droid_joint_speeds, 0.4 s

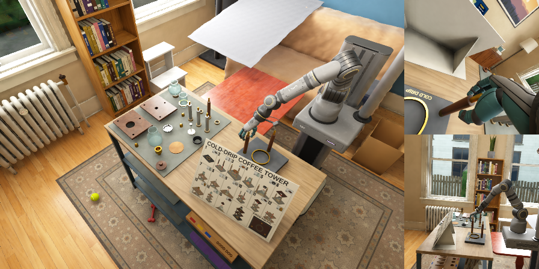R joints -16 28 -50 122 -90 -20 100, 454 -202 152, -1 0 -100, 90 -44 -1, 31, tips 12 17 104, 17 61 106, 3 61 106. Torso joints 586. Base. Camera 1162 181 1063, -47 -46 -75, -70 72 -1

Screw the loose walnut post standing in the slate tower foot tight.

[0.65, 0.39, 0.21, -0.64, -0.57, -1.35, -1.03, 0.62, 0.000, 0.000, 0.000, 0.000, 0.000, 0.000, 0.000, 0.000, 0.000, 0.000, 0.000, 0.000, 0.000]
